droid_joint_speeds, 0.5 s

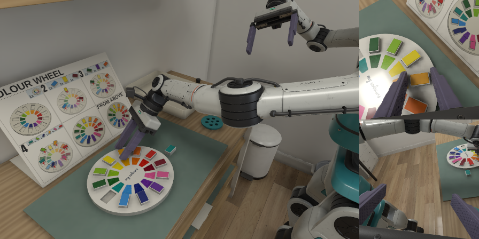R joints 61 36 -37 100 -63 89 -16, 400 -37 340, -27 81 -52, 90 2 -43, 128. L joints 74 30 -93 51 -133 74 97, 657 433 41, 26 54 -80, 90 -43 0, 45. Torso joints 392. Base. Camera 193 780 576, 46 -67 -58, -81 -59 4

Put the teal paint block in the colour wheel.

[0.00, 0.00, 0.00, 0.00, 0.00, 0.00, 0.00, 0.00, 0.07, 0.04, 0.02, 0.12, 0.01, 0.13, 0.03, 0.65, 0.000, 0.000, 0.000, 0.000]
